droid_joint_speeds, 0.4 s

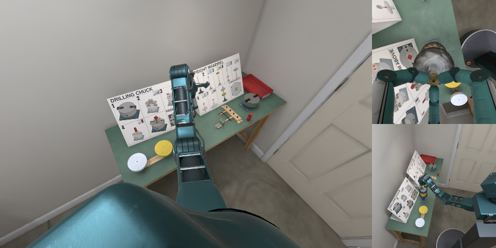R joints -52 49 77 -16 -89 -161, 455 438 269, 0 0 -100, -88 -47 0, 18, tips 0 -17 136, 14 8 136, -15 9 136. Torso joints 717. Base. Head 46 52. Camera 82 54 825, 42 44 -79, 72 -69 0

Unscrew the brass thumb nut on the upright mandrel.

[-0.11, 0.10, -0.21, -0.59, -0.17, 0.82, 0.85, 0.000, -0.013, 0.005, 0.015, 0.010, 0.007, -0.018, 0.010, 0.007, 0.000, 0.000, 0.000, 0.000, 0.00, 0.00]
